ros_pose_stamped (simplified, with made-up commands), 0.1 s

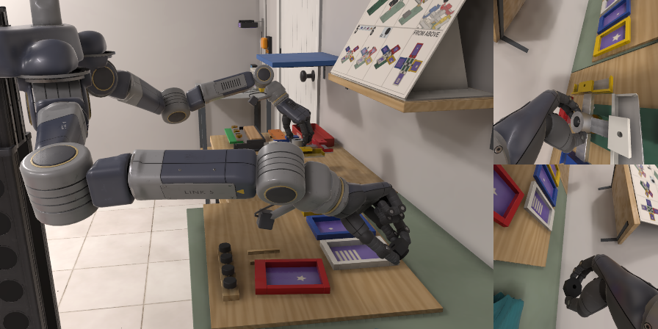R 628 -521 163, 62 -35 -71, 60 79 13, 31, tips 15 23 124, 24 69 125, 6 69 125, -10 43 56, -22 42 51. L 686 317 110, 19 16 -97, -67 74 -1, 29, tips 16 -24 124, 24 -71 126, 7 -66 125, -10 -43 56, -22 -42 51. Base. Camera 309 -1153 517, 13 94 -31, 99 -14 -2
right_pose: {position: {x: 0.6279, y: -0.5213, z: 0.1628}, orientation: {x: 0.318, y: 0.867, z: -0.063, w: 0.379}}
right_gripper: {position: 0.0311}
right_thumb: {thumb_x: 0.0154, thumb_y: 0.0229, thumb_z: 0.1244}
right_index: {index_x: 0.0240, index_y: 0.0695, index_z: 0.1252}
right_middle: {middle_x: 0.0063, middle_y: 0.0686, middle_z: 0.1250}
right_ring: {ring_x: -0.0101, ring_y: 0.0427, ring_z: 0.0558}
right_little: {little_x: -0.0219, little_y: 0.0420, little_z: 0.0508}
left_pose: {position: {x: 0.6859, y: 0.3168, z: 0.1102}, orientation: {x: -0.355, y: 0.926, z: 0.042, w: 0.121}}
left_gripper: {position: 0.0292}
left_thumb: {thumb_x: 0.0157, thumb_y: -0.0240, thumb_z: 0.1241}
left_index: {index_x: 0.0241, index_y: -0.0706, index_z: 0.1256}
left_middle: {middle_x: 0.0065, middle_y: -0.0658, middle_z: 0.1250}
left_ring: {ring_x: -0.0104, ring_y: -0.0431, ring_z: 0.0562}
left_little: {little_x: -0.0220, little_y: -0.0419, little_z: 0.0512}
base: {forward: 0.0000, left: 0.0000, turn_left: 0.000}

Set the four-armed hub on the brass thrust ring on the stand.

right_pose: {position: {x: 0.6277, y: -0.5213, z: 0.1629}, orientation: {x: 0.318, y: 0.867, z: -0.063, w: 0.379}}
right_gripper: {position: 0.0164}
right_thumb: {thumb_x: 0.0154, thumb_y: 0.0359, thumb_z: 0.1214}
right_index: {index_x: 0.0230, index_y: 0.0615, index_z: 0.1232}
right_middle: {middle_x: 0.0063, middle_y: 0.0646, middle_z: 0.1240}
right_ring: {ring_x: -0.0106, ring_y: 0.0420, ring_z: 0.0562}
right_little: {little_x: -0.0215, little_y: 0.0420, little_z: 0.0509}
left_pose: {position: {x: 0.6862, y: 0.3167, z: 0.1055}, orientation: {x: -0.355, y: 0.926, z: 0.042, w: 0.121}}
left_gripper: {position: 0.0143}
left_thumb: {thumb_x: 0.0175, thumb_y: -0.0458, thumb_z: 0.1180}
left_index: {index_x: 0.0222, index_y: -0.0581, index_z: 0.1224}
left_middle: {middle_x: 0.0058, middle_y: -0.0564, middle_z: 0.1207}
left_ring: {ring_x: -0.0108, ring_y: -0.0426, ring_z: 0.0556}
left_little: {little_x: -0.0212, little_y: -0.0410, little_z: 0.0520}
